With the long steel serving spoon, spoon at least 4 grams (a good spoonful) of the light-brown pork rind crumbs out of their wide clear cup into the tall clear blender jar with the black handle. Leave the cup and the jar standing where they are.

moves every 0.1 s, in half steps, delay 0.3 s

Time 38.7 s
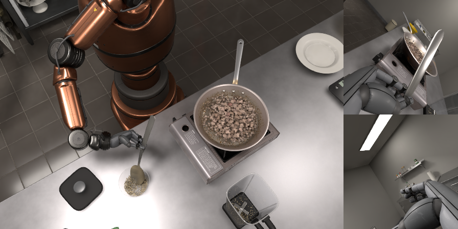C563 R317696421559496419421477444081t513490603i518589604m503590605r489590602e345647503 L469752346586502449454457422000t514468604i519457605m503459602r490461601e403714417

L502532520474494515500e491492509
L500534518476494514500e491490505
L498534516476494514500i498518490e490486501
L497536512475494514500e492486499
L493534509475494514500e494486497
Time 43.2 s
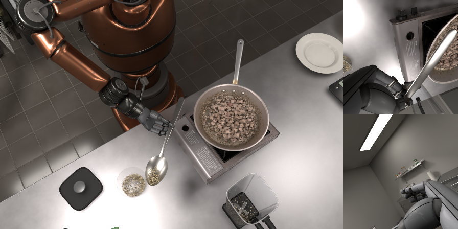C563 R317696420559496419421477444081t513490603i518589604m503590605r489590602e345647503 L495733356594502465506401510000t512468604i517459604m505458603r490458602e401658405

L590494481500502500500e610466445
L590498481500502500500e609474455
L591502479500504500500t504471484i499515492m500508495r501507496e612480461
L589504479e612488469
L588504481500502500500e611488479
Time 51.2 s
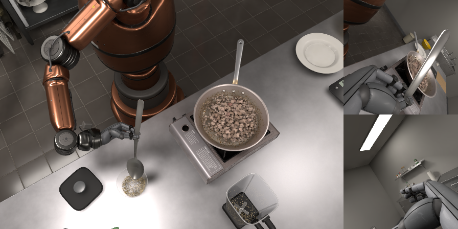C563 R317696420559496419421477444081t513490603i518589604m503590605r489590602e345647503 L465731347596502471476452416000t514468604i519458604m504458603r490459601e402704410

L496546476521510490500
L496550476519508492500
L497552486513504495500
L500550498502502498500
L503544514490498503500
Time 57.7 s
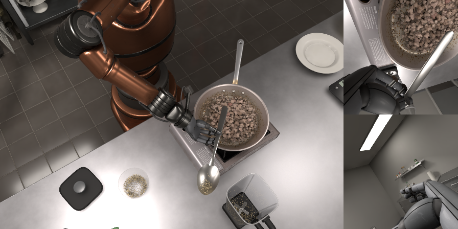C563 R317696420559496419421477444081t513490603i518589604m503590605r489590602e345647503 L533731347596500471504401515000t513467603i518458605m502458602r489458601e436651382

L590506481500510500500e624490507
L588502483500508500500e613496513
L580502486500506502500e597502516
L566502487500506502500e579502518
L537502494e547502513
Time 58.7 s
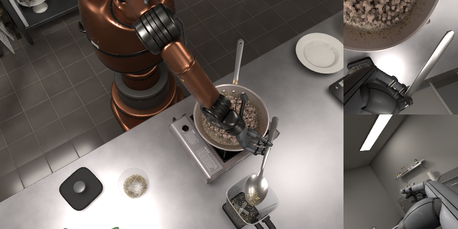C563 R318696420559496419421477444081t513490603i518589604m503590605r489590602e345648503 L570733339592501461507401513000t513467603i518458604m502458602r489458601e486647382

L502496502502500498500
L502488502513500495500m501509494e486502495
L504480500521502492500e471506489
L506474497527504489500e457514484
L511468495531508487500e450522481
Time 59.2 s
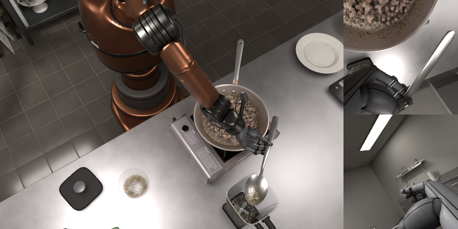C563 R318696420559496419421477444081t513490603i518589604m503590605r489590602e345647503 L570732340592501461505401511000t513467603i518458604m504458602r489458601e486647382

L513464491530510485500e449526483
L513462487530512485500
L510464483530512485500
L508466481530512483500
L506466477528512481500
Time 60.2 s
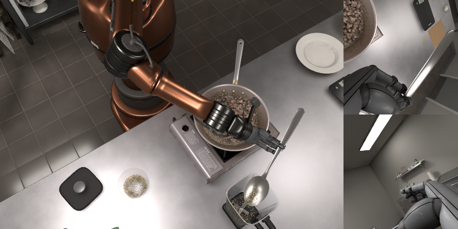C563 R317696420559496419421477444081t513490603i518589604m503590605r489590602e345647503 L574715332584501445475412460000t512467603i518458604m503458602r489458601e465662375

L489474467526512479500
Re500500498 L487476467526512479500e484550500
L485476466526512477500e484556502
L481478466525514476500e483548504
L478480464525514476500e485546507
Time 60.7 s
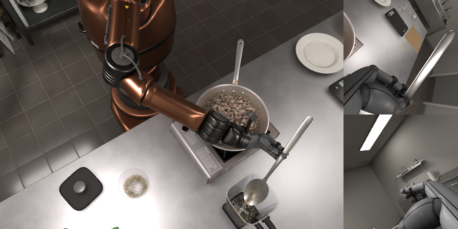C563 R317696420559496419421477444081t513490603i518589604m503590605r489590602e345647503 L572708322577501436454432443000t512467603i518458605m503458602r489458601e460673374

L477480466523512476500e489544507
L475486467521510476500e493546507
L473486469521510476500e493540507
L475490473518510480500e493538509
L478492478514508483500e497536508
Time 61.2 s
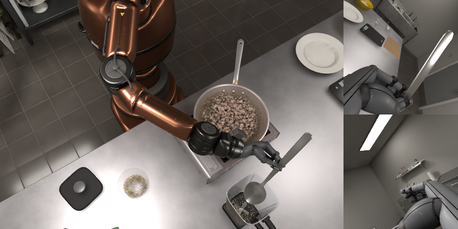C563 R317696420559496419421477444081t513490603i518589604m503590605r489590602e345647502 L566702313569501428435458437000t512467603i518458605m503458602r489458601e456686375

L489496489507504491500
L498498498502502496500t504472484i498518490m501509495
hold
hold
hold
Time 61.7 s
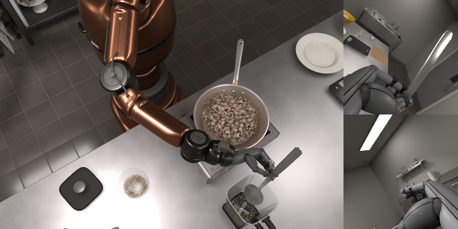C563 R317696420559496419421477444081t513490603i518589604m503590605r489590602e345648502 L560701307565501424426476437000t513467603i518458605m503458602r489458601e455696377

L502468504498500502500
L505432507498500504500
L503408510495496508500
L498406516493492509500
L480438518487486513500
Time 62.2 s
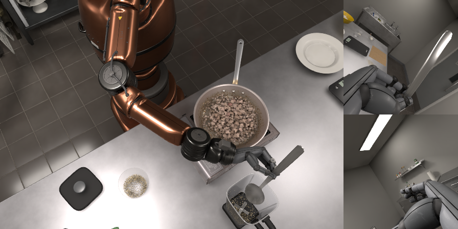C563 R318696420559496419421477444081t513490603i518589604m503590605r489590602e345647502 L561696307564501423426476437000t513467603i518458605m503458602r489458601e454694376

L466482523484478516500
L453514523482474520500
L451530523482474520500
L451536523482474518500
L453538525482474518500
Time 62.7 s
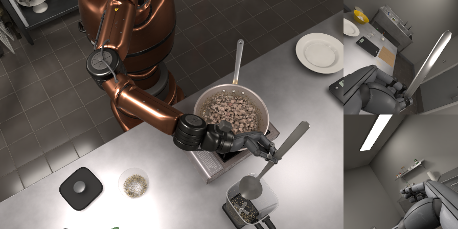C563 R317696421559496419421477444081t513490603i518589604m503590605r489590602e345647502 L556682312574501432438461432000t513467603i518458605m503458602r489458601e449679375

L453540525482474520500
L453540523482474520500
L452540521482474520500
L453542523482474520500
L453544525482474520500
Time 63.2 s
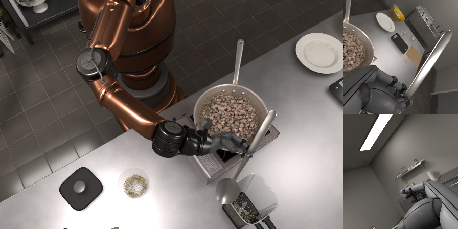C563 R317696420559496419421477444081t513490603i518589604m503590605r489590602e345647502 L543692319587506451465439429000t513467603i518458605m503458602r489458601e442681377

L455546526482472518500
L453548523482472520500
L453548523482474520500
L453550523482474520500
L455550524482474520500
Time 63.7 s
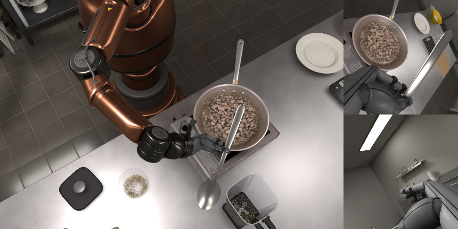C563 R317696420559496419421477444081t513490603i518589604m503590605r489590602e345647502 L531705326595516473494424435000t513467603i518458605m503458602r489458601e437681378

L455550524482474520500
L455552526480474520500
L455552526482474518500
L453554525482474520500
L455554524482474520500
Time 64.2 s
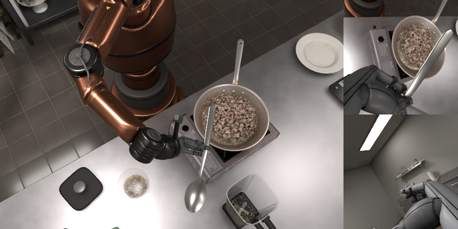C563 R317696420559496419421477444081t513490603i518589604m503590605r489590602e345647502 L518720333595531492523416452000t513467603i518458605m503458603r489458601e432680380

L455556524482474520500
L455556524482474520500
L455558526480474520500
L457560526480474518500
L455562526482474520500
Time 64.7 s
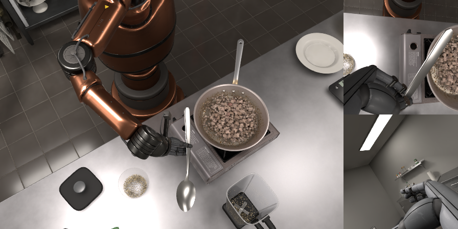C563 R317696420559496419421477444081t513490603i518589604m503590605r489590602e345647502 L505735340588547508548416475000t513467603i518458605m503458603r489458601e427680382

L457562526482474520500
L455564526482474520500e485506509
L455566526482474520500e487512509
L457568526482474520500e487508509
L457568526480474520500
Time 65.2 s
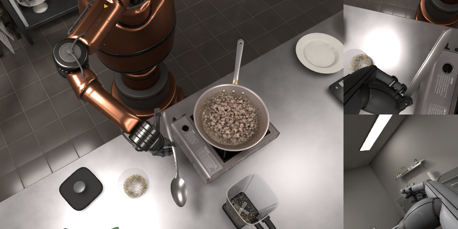C563 R317696420559496419421477444081t513490603i518589604m503590605r489590602e345647502 L493753347574564518565424503000t513467603i518458605m503458603r489458601e423679384

L457570526482476518500
L462566522482478516500t504472485m502510494r501504498
L468570521486480515500
L481568512491488509500e508538501
L491564505e508542503
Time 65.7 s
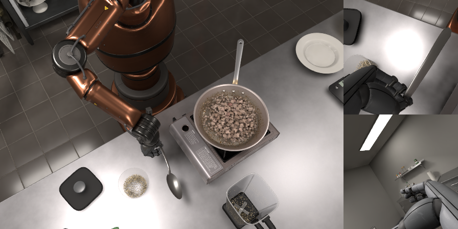C563 R317695420559496419421477444081t513490603i518589604m503590605r489590602e345647503 L480772354556580522573440531000t513467603i518458605m503458603r489458601e420682386

L498550502498500502500e510534501
L500534500e510526499
L502518500
hold
hold
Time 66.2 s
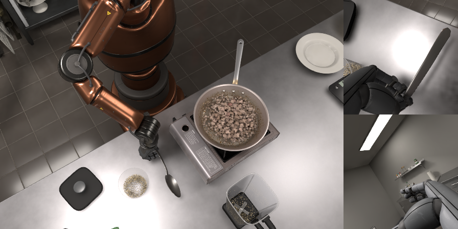C563 R317696420559496419421477444081t513490603i518589604m503590605r489590602e345647502 L476789356550584521574446540000t513467603i518458605m503458603r489458601e422690386

hold
Lt501485494i499510495m501505497r500501500
Lt500499500i500501500m500501500r500501500
Lt500502500i500498500m500498500r500498500
Lt500503500i499496500m500496500r500496500
Lt500509499i500487500m499491500r499489500
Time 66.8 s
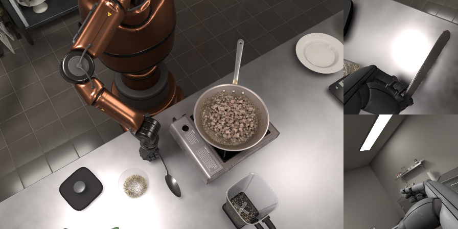C563 R317696420559496419421477444081t513490603i518589604m503590605r489590602e345647502 L476790356550584521574446540000t513468604i519458605m503458603r489459601e422692386

Lt500520500i499480500m500480501r499479501
Lt500519500i500481501m501483502r499476500
Lt500510500m501486501r502482499
Lt500502500m501494501r501494500
Li500499500r501501501
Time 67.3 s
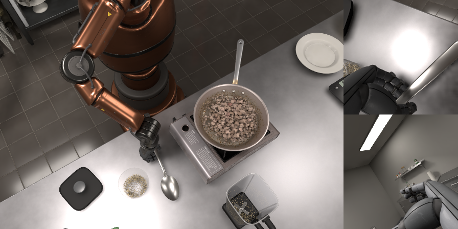C563 R317696420559496419421477444081t513490603i518589604m503590605r489590602e345647502 L476790356550584521574446540027t513482604i518442605m502444604r488443602e422692386

Lt500499501r500503501
hold
hold
Li500499499
hold
Li500499500
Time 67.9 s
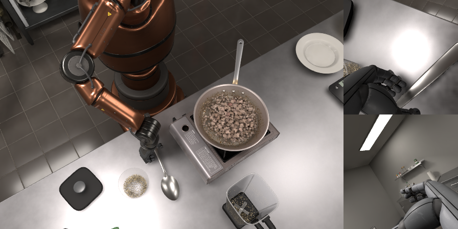C563 R317696420559496419421477444081t513490603i518589604m503590605r489590602e345647502 L476790356550584521574446540040t513488605i518435606m503435605r490434602e422692386

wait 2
L498488500
L494470497
L492446495
L492426497
L496410500e477442508
L502400502
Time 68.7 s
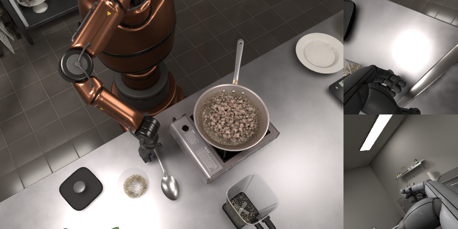C563 R317696420559496419421477444081t513490603i518589604m503590605r489590602e345647502 L476787355550584521574446540041t513488605i518434605m503435605r490434602e421689386

L506398503
L506404503
L506416503e491448511
L506430503e491462511
L504452502
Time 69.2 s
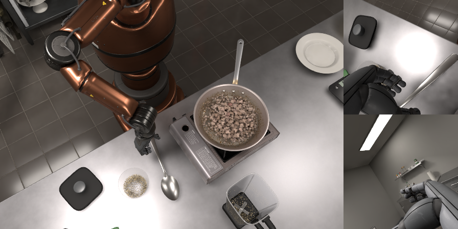C563 R317696420559496419421477444081t513490603i518589604m503590605r489590602e345647502 L475763355550584521574446540041t513488605i518434605m503435605r490434602e417672388

L502478500
hold
hold
hold
hold
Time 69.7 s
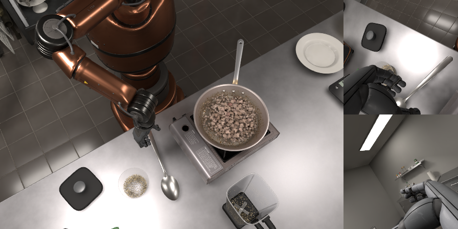C563 R317696421559496419421477444081t513490603i518589604m503590605r489590602e345647502 L476748356550584521574446540041t513488605i518434605m503435605r490434602e415663390

hold
hold
hold
hold
hold
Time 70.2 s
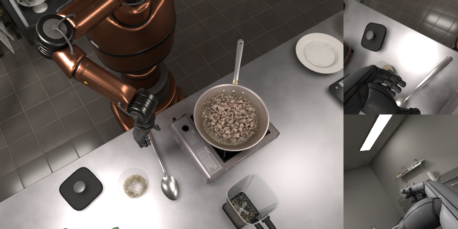C563 R317696420559496419421477444081t513490603i518589604m503590605r489590602e345647502 L476748356550584521574446540041t513488605i518434605m503435605r490434602e415663390

hold
hold
hold
hold
hold
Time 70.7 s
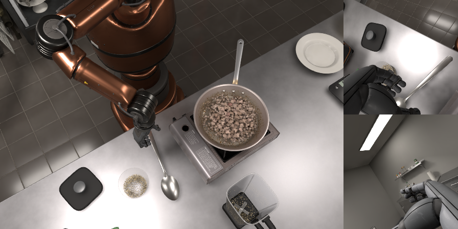C563 R317696420559496419421477444081t513490603i518589604m503590605r489590602e345647502 L476748356550584521574446540041t513488605i518434605m503435605r490434602e415663390

done
